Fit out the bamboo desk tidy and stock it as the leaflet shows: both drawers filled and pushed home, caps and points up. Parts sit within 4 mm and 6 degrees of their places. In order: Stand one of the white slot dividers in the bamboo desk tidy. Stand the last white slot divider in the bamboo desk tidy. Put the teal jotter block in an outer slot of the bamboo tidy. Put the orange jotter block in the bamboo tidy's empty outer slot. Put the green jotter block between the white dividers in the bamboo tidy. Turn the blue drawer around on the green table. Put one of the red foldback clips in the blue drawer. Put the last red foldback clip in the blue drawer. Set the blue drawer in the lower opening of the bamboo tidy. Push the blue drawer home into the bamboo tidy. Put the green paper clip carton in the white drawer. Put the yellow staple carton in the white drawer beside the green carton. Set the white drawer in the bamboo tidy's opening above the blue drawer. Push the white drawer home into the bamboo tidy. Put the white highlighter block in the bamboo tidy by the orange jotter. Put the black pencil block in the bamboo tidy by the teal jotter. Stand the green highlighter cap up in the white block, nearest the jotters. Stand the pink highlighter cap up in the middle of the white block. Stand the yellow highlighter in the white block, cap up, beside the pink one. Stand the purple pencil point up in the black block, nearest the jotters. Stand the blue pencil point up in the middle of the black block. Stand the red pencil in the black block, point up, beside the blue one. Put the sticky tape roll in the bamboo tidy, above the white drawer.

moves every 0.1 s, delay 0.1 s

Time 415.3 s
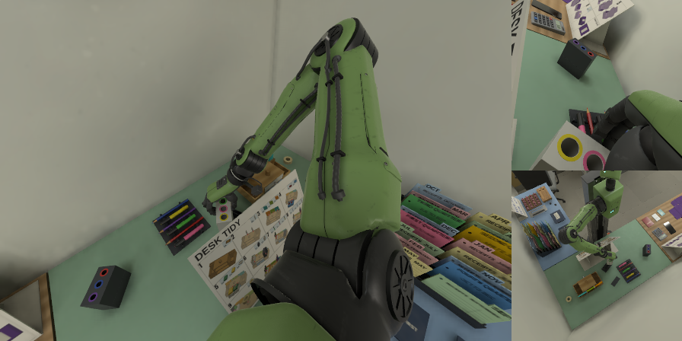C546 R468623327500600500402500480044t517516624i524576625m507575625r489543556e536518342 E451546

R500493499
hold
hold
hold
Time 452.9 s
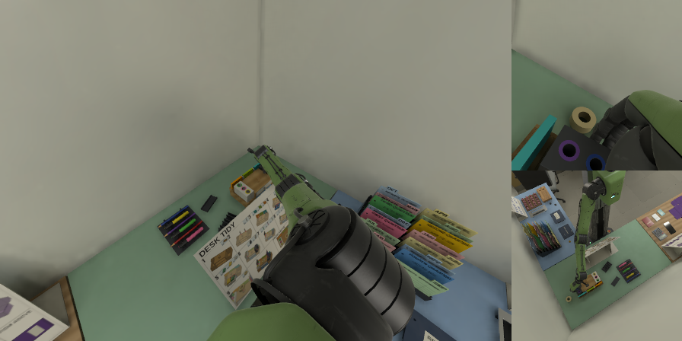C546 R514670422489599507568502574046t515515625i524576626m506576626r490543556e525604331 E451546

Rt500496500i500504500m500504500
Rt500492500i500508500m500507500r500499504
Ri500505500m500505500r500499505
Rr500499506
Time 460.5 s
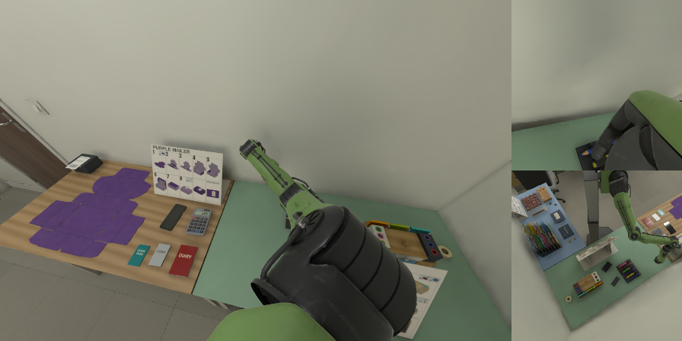C546 R512657394502599485588505546012t515528624i515565625m506544574r490540566e531609326 E451546

B500500548
B500500541
R501500501 B500500533
B500500525
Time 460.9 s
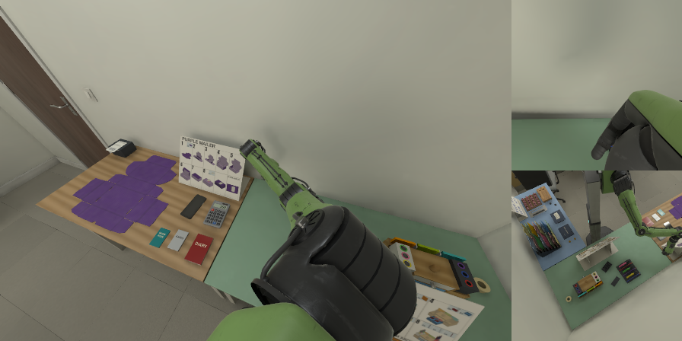C546 R512657394502599485588505546012t515528624i515565625m506544574r490540566e529609326 E451546

B500500517
R501499500 B500500509
hold
R500500500
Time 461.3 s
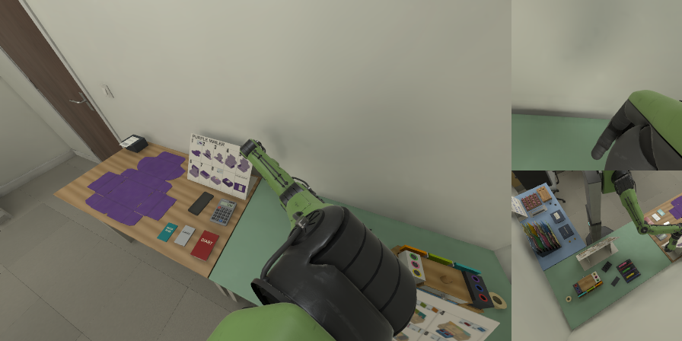C546 R513657395502599485589505546012t515528624i515565625m506544574r490540566e528608326 E451546

hold
hold
hold
R508507496499498498500
R518516492499495496500
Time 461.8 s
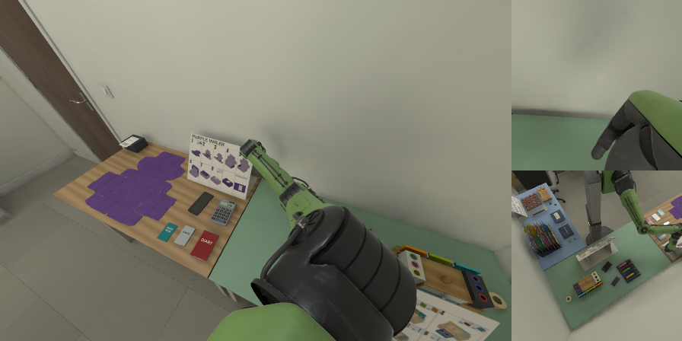C546 R512657395502599485588505546012t515528624i515565625m506544574r490540566e528608326 E451546

R530524486498493493500
R538529482497491492500
R542530480496489491500
R542528478495488491500
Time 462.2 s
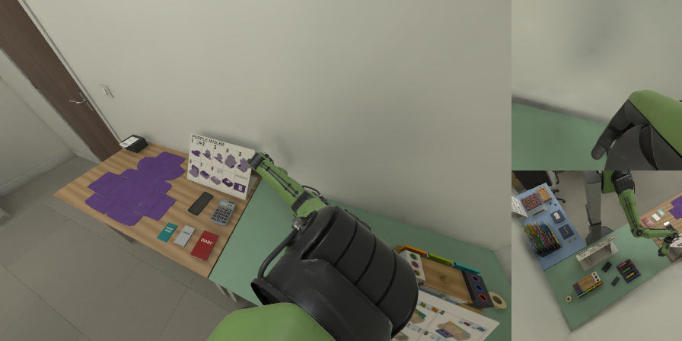C546 R527668388515597482582498557012t515528624i515565625m506544574r490540566e537612321 E451546

R542526476494488491500
R543524475494488491500
R544522474494488491500
R545520472493488491500
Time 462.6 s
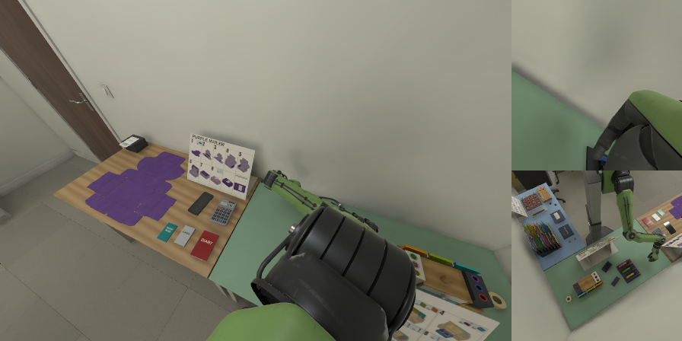C546 R547679377532592478569493572012t515528624i515565625m506544574r490540566e552613312 E451546

R544517471492487491500
R544515470491487491500
R543512469490486492500
R542510469490487492500
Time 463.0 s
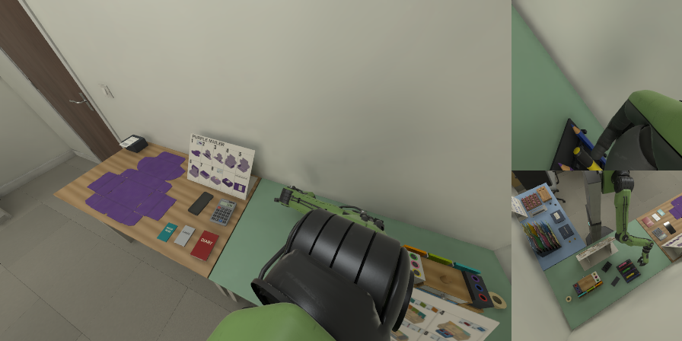C546 R567686365549584475553494585012t515528624i515565625m506544574r490540566e566610303 E451546

R532507475492490494500
R521504484495493497500
R510501493497497498500
R502500498
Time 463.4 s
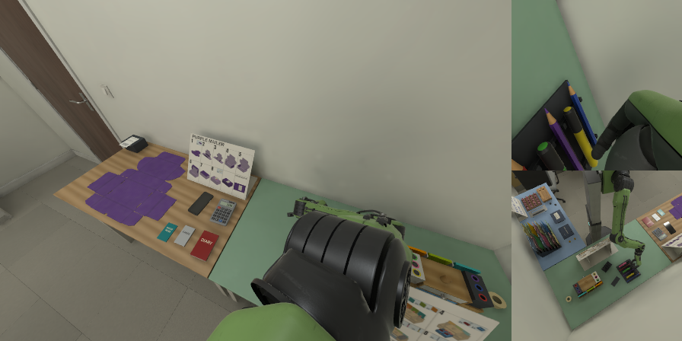C546 R580688355558577475540500592012t515528624i515565625m506544574r490540566e576605297 E451546

R499500500500500500500
hold
R500500499
hold
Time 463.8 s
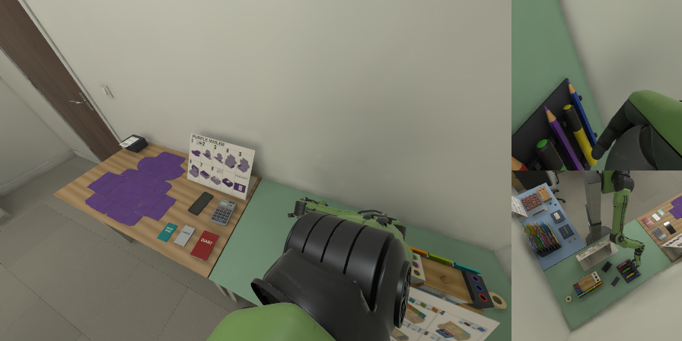C546 R580688355559577474540500592012t515528624i515565625m506544574r490540566e577605297 E451546

hold
hold
R499500500
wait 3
R501500500
R502500501
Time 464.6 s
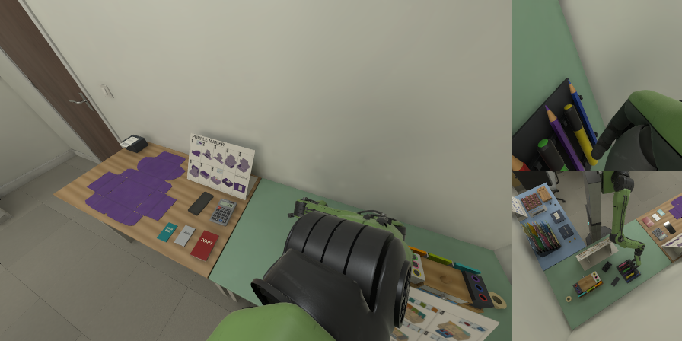C546 R580688355559577474540500592012t515528624i515565625m506544574r490540566e577605297 E451546

hold
hold
hold
R499502500
R500509499e500509500
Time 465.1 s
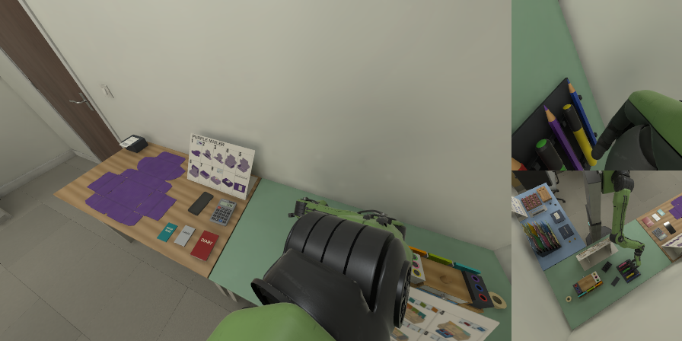C546 R581688355559577474540500592012t515528624i515565625m506544574r490540566e577605297 E451546

R500517499e501518500
R499523500e500523500
R499523501e499523500
R500520500e500520500
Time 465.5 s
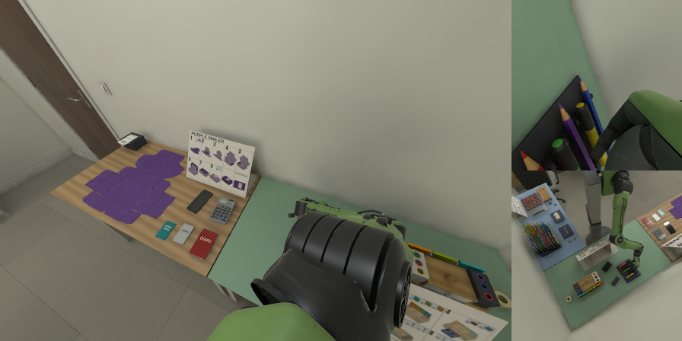C546 R581689355559577474540500592012t515528624i515565625m506544574r490540566e577606297 E451546

R500512499e501513500
hold
hold
hold
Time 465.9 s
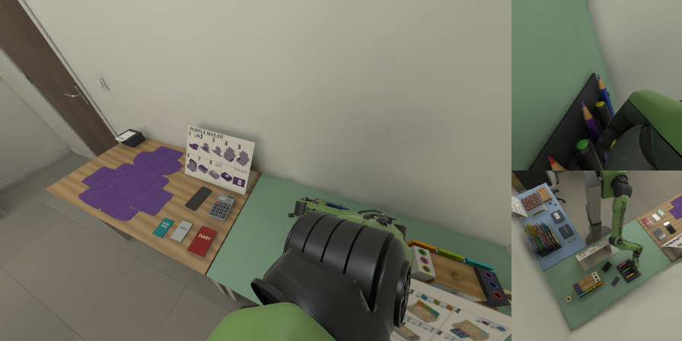C546 R581688355559577474540500592012t515528624i515565625m506544574r490540566e577605297 E451546

hold
hold
Rt500505500i500495500
hold
Rt500505500
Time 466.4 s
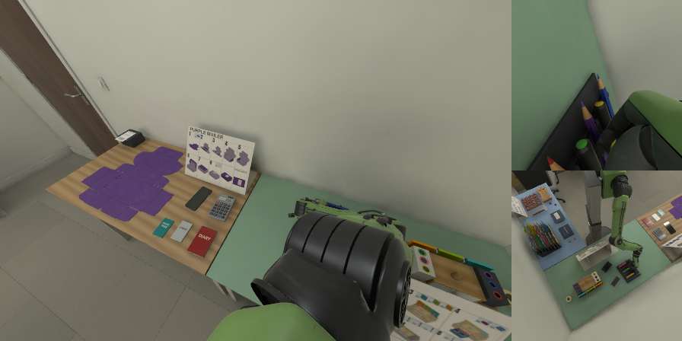C546 R581688355559577474540500592009t515530624i515563626m506544574r490540566e577605297 E451546

Rt500504500i501495500
Rt501503499i501496499
Rt501507498i501492498m500500498r500500498
Rt501508497i501491497m500500497r500500497
Rt501510497i501491497m500500497
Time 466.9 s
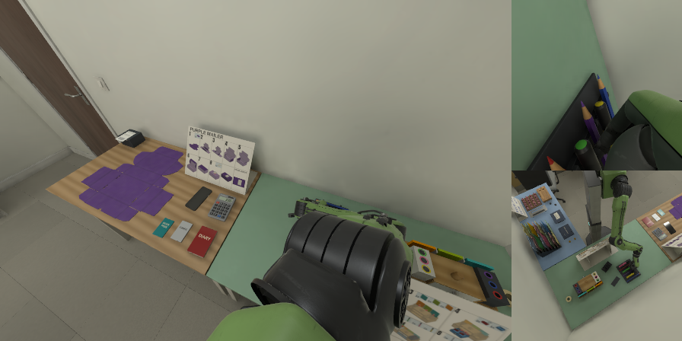C546 R581688355559577474540500592005t515532624i516560626m506544573r490540565e577605297 E451546

Rm500500497r500500497
Rm500500497r500500497
Rm500500497
R500498500m500500497r500500497
R500492500e499492500
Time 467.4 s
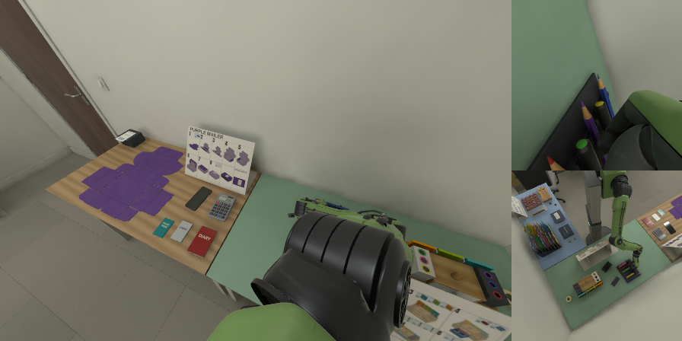C546 R581688355559577474540500592004t515532624i516560625m506544569r490540561e577605297 E451546

R500483500m500500497r500501497e499483500
R500476500e500477500
R500474500e501476501
R500475500m500500497r500501499e501477500
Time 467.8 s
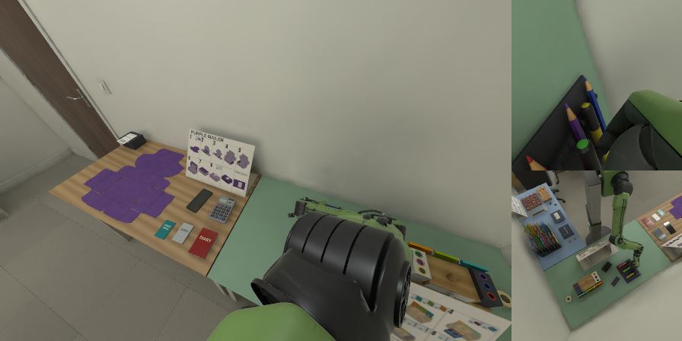C546 R581688355559577474540500592004t515532624i516560625m506544566r490541558e577605297 E451546

R500480500499500500500e499480500
R500488500e498487500
Rt500509498m500501499r500501499
hold
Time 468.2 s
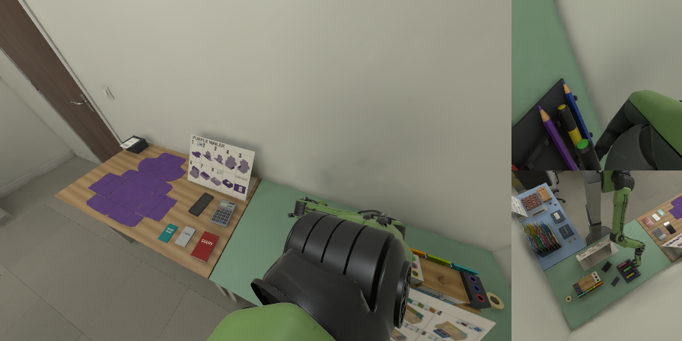C546 R581688355559576474540501592004t515533624i516560625m506544563r490542557e577604297 E451546

hold
hold
R498500511504498504500
R496501524508495509500
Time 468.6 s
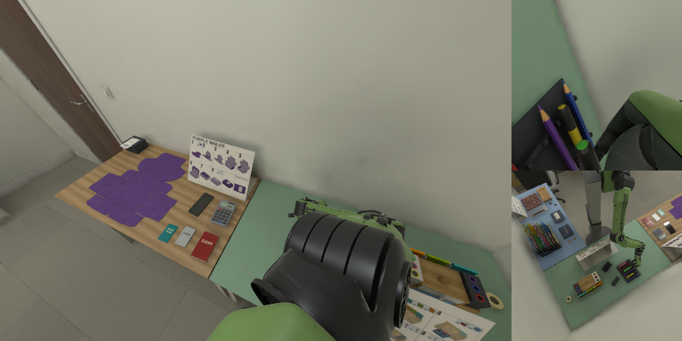C546 R581689355559576474540501592005t515532624i516560625m506545562r490543556e577605297 E451546

R492500537512492514500
R487497546515490519500
R482493547515489522500
R479489545513488523500
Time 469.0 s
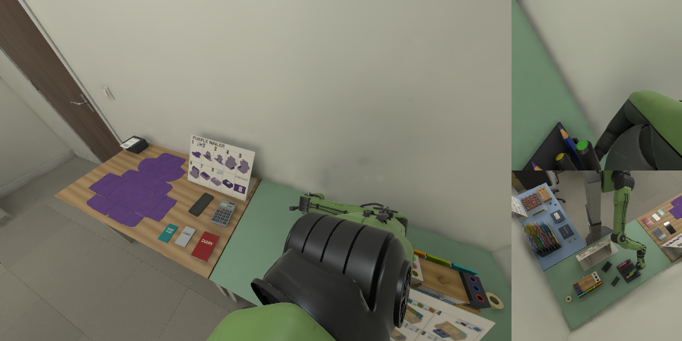C546 R576689371544590494530492595005t515532624i516560625m506545562r490543556e578600301 E451546

R476485540511488523500
R474481536509488524500
R472477532507487524500
R471475528505487524500
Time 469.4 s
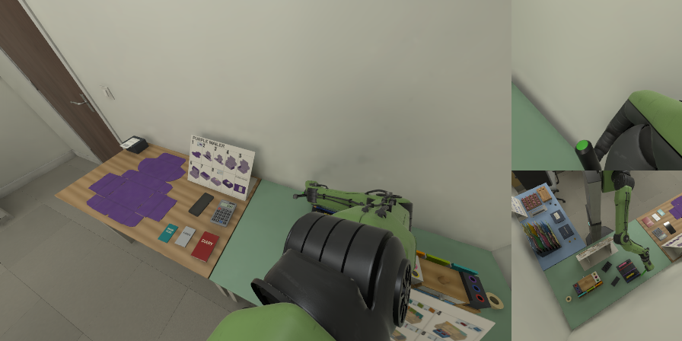C546 R567685387515598513519484597005t515532624i516560625m506545562r490543556e580593307 E451546

R470473522503487524500
R470471516501486523500
R470469510498486523500
R471467505496486523500
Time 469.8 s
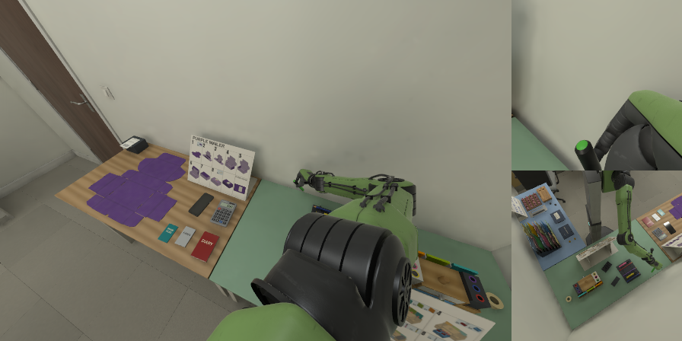C546 R552674398476596518505483598005t515532624i516560625m506545562r490543556e581585313 E451546

R474465499494485521500
R476463494492484520500
R478461490490484520500
R480461487489484518500
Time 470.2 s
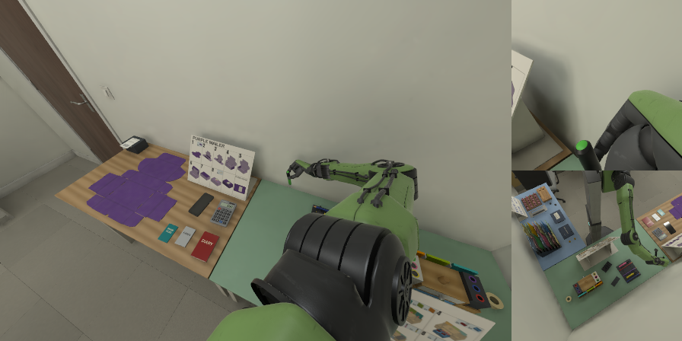C546 R538656399441581499485491598005t515532624i516560625m506545562r490543556e580577319 E451546

R486469487491487513500
R492479490493491509500
R496489494t502509498
hold
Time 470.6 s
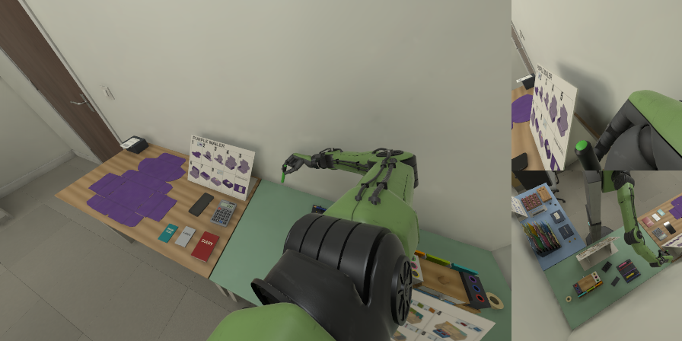C546 R531643393428566477468499595005t515532624i516559625m506545562r490543556e579572323 E451546

hold
R500500499500500500500
hold
B500500495
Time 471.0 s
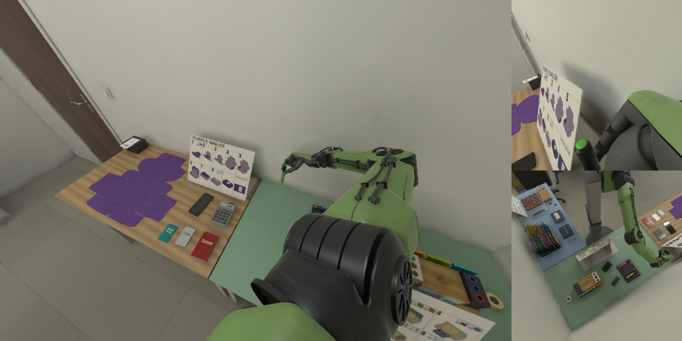C546 R531642392428565475467500594005t516532625i516559625m506545562r490543556e579572323 E451546

B500500486
B500500475
R502500500t500510497i501492498 B500500464
B500500455
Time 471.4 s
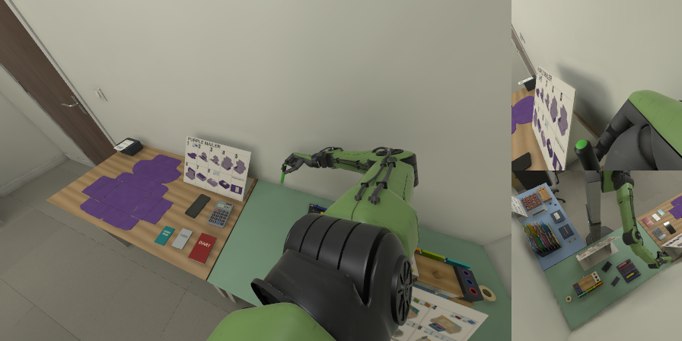C546 R531642392428565475467500594005t516532625i516559625m506545562r490543556e579571323 E451546

B500500447
B500500440
R501499499 B500500433
B500500428
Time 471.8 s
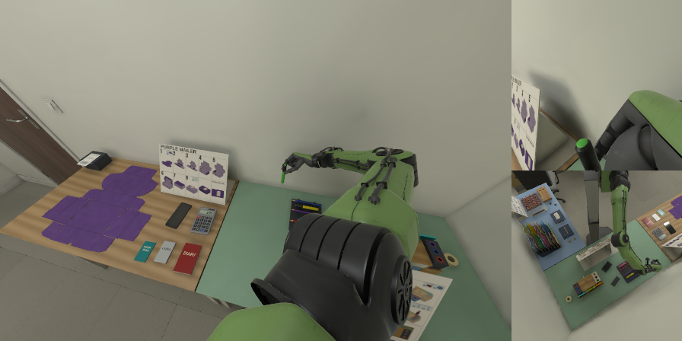C546 R531642392428565475467500594005t515533624i515560626m506545562r490543556e579572323 E451546

B500500424
B500500422
R500500500 B500500421
B500500421
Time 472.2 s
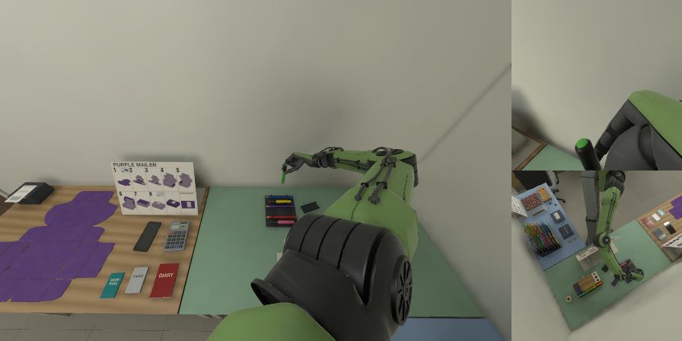C546 R531642392428565475467500594005t515533624i515560626m506545562r490543556e579572323 E451546

B500500423
B500500426
B500500431
B500500436
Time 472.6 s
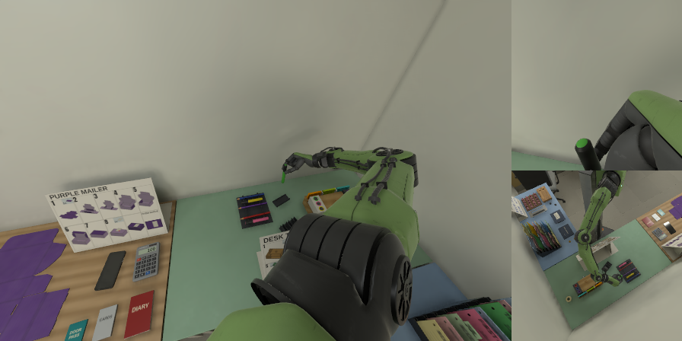C546 R531642392428565475467500594005t515533624i515560626m506545562r490543556e579572323 E451546

B500500443
R498499499 B500500451
B500500460
R498500500 B500500469
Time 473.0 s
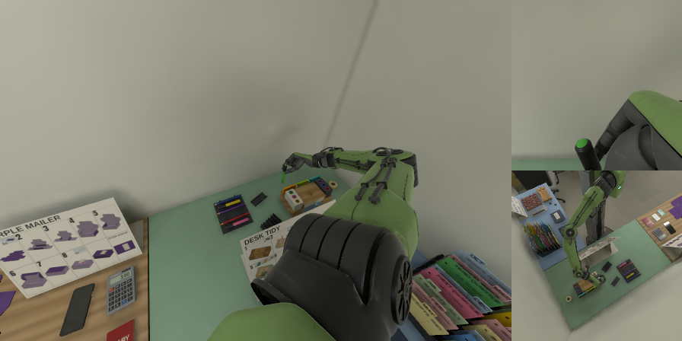C546 R531642392428565475467500594005t515533624i515560626m506545562r490543556e580572321 E451546

B500500479
B500500490
R498499500
hold
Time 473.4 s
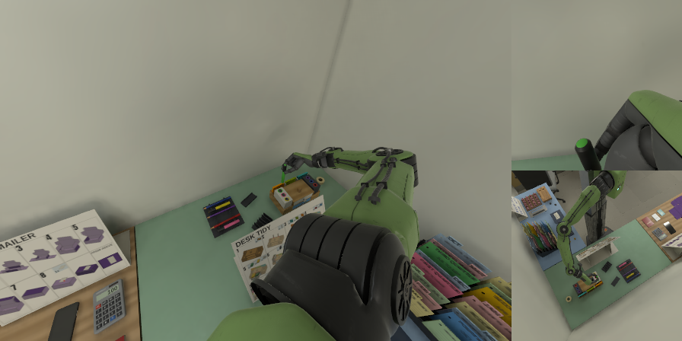C546 R531642392428565475467500594005t515533624i515560626m506545562r490543556e579572323 E451546

hold
Rt500508498
hold
hold
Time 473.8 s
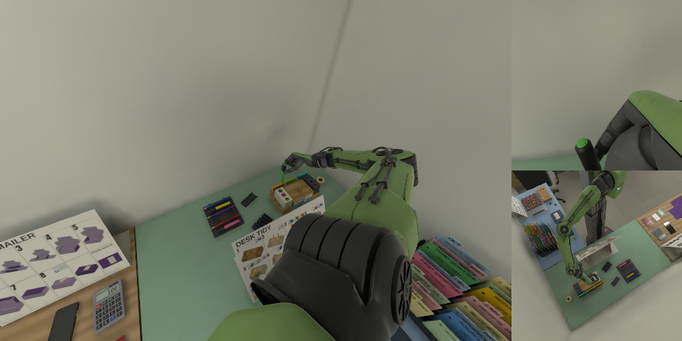C546 R531642392428565475467500594005t515533624i515560626m506545562r490543556e579571323 E451546

R500501500
R499505500e500506500
R499513500e500514500
R500521500e500521500
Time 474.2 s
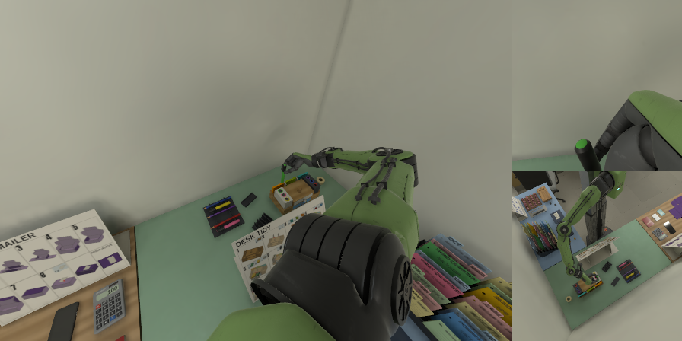C546 R531642392428565475467500594005t515533625i515560626m506545562r490543556e579572323 E451546

R500525500e500524499
R500525501e500524499
R500522501e500522500
R500515500e499517501
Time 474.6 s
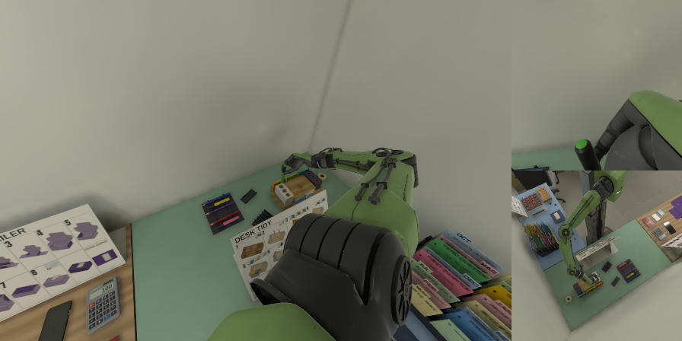C546 R530642392428565476468500595005t515533625i515560626m506545562r490543556e579572322 E451546

Re500508501
hold
hold
hold
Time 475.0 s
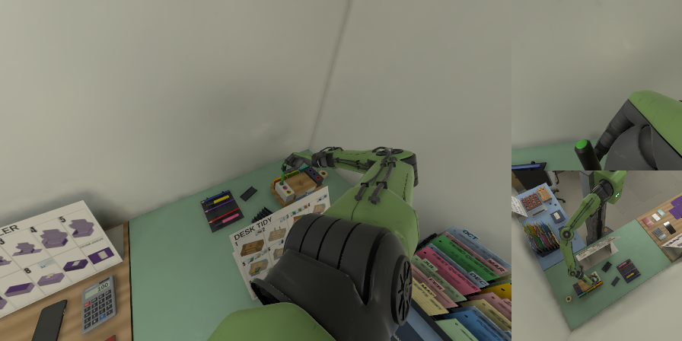C546 R531642392428565475467500594005t515533625i515560626m506545562r490543556e579571323 E451546

hold
R499501502500501500500
R498500503
R498499502500501500500
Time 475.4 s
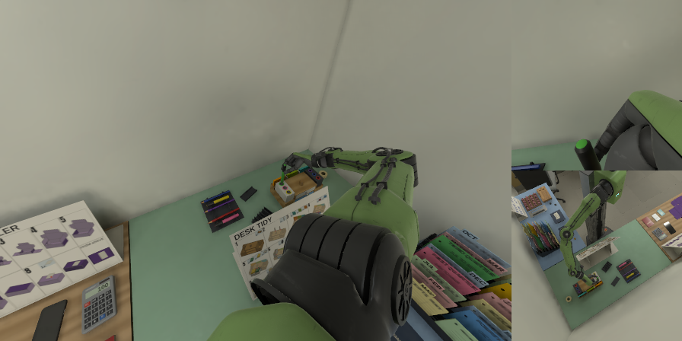C546 R530642393428565476468500595005t515533625i515560626m506545562r490543556e579572323 E451546

hold
R500500500
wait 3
R500500500
R501500500
hold
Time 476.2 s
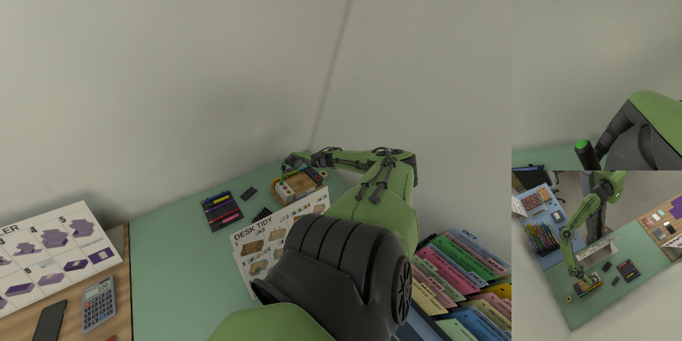C546 R530642393428565476469500595005t515533625i515560626m506545562r490543556e579572323 E451546

hold
hold
R499500500
R498500499
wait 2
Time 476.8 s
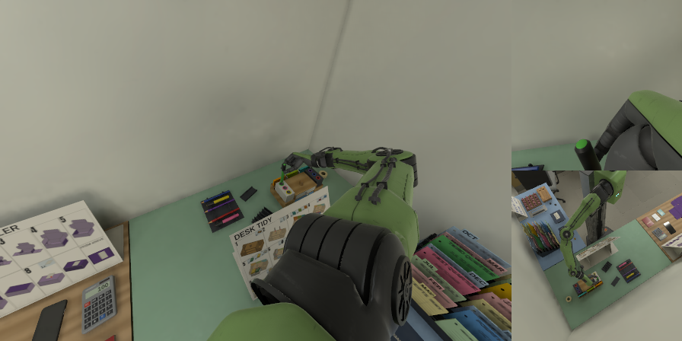C546 R530642393428565476469500595005t515533625i515560626m506545562r490543556e579572323 E451546

hold
R500502500e500502501
R500508500e500508501
R500514500e500514501
R500515500e500516501
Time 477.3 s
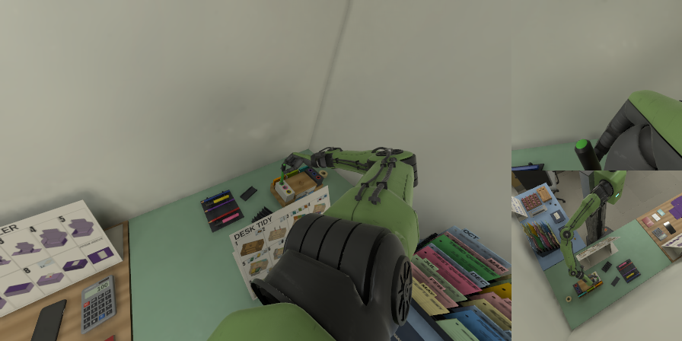C546 R530642393428565476469500595005t515533625i515560626m506545562r490543556e579572323 E451546

R500510501e500510501
hold
hold
hold
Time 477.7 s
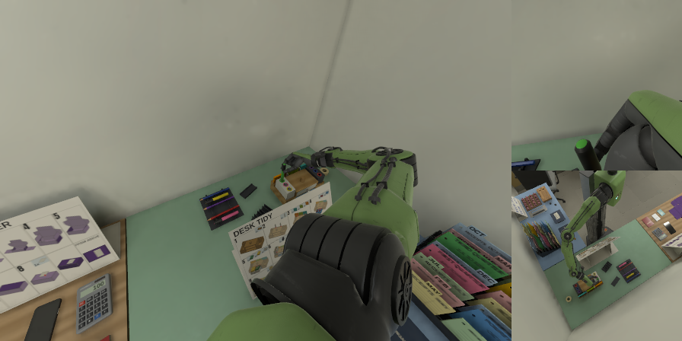C546 R530642393428565476469500595005t515533625i515560626m506545562r490543556e579571323 E451546

R500500499
hold
R500502500
R500509500e500509500
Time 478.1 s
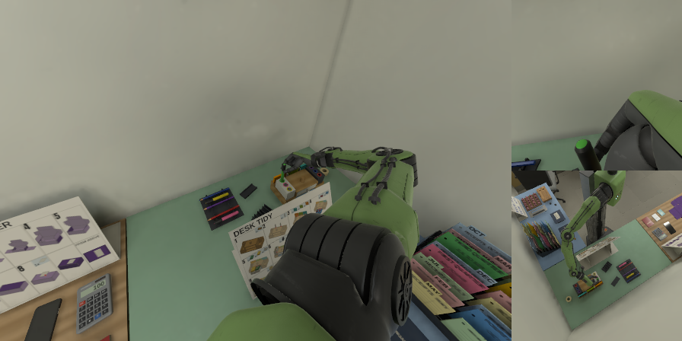C546 R530642393428565476469500595005t515533625i515560626m506545562r490543556e579572323 E451546

R499517500e500517500
R500523500e500522500
R500522501e500522500
R500519500e500519501
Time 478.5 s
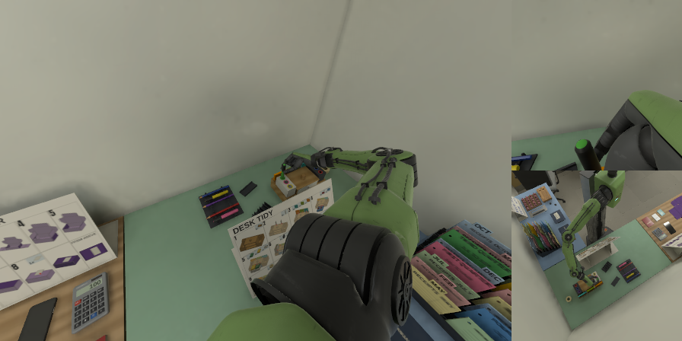C546 R530642393428565476469500595005t515533625i515560626m506545562r490543556e579572323 E451546

R500511500e500511501
hold
Rt499509497
hold
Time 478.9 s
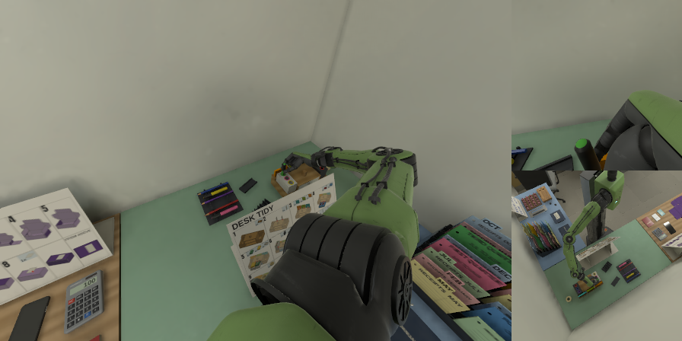C546 R530641393428565476469500595005t515533625i516560626m506545562r490543556e579571323 E451546

hold
Rt499506498i501493498
Rt500502499i501498499
Rt500499500i500501500
Rt500498500i499502500
R499500500t500497500i499503500
Rt500496500i499504500
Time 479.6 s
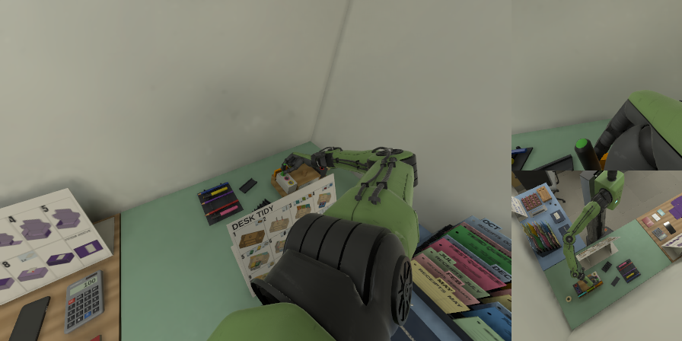C546 R530642393428565476469500595007t515532624i516561626m506545562r490543556e579572323 E451546

Rt500496500i500505500m500499505r500498504
Rm500499504r500497506
Rt500499500m500499508r500498508
Rm500500505
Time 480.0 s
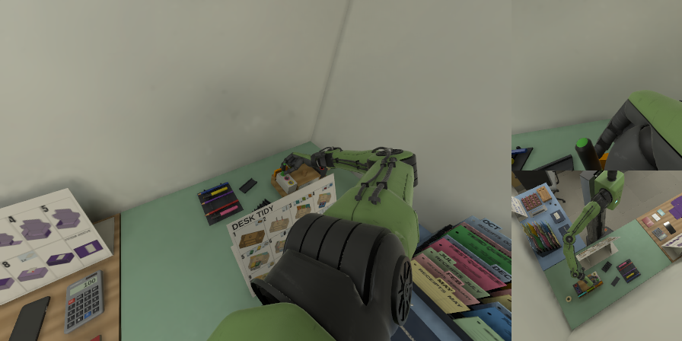C546 R530642393428565476469500595013t515527624i515567626m507544566r490541559e579572323 E451546

Rr500500504
Rm500500502
Rm500500502
Rm500500502r500500501
Rm500500502
hold
